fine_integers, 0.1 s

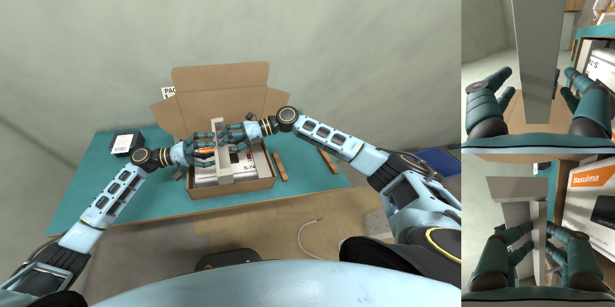R 479 -38 232, 0 94 -35, 0 -35 -94, 10, tips 19 -13 130, 19 13 130, -19 13 130, -19 -13 130. L 441 0 247, -1 -100 8, 0 -8 -100, 79, tips 19 48 131, 19 -48 131, -19 -47 131, -19 47 131. Base. Head -9 53. Camera 126 -7 641, 59 -9 -80, -15 -99 0
47947,-3794,23220,-19246,-8,-32,986,1854,-1327,12979,1857,1279,13047,-1857,1324,13017,-1857,-1324,13006,44127,-24,24708,-111,-21305,23058,7903,1856,4771,13087,1857,-4753,13129,-1857,-4742,13123,-1857,4688,13129,0,0,0,-1517,9279

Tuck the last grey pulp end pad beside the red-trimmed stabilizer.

47943,-3793,23232,-19244,-7,-29,0,1855,207,12228,1857,-804,12086,-1857,-569,12123,-1857,844,11884,44082,-9,24714,-115,-21303,23059,7745,1856,4479,13086,1857,-4551,13131,-1857,-4504,13122,-1857,4503,13128,7,12,1,-1519,9279
